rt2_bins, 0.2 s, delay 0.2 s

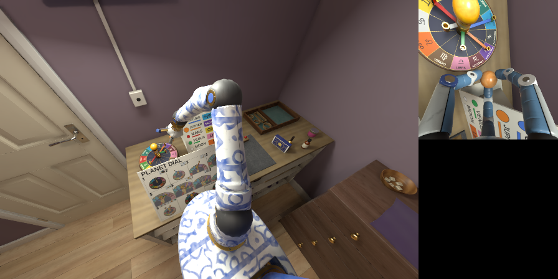R 624 22 160, 45 18 -87, 71 -66 23, 28, tips 0 -21 146, 20 11 146, -19 10 146. Base. Camera 7 112 809, 56 -33 -76, -50 -87 0

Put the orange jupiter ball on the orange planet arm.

0 143 141 117 129 128 136 232 128 128 128 128 128 128 128 128 128 128 128 128
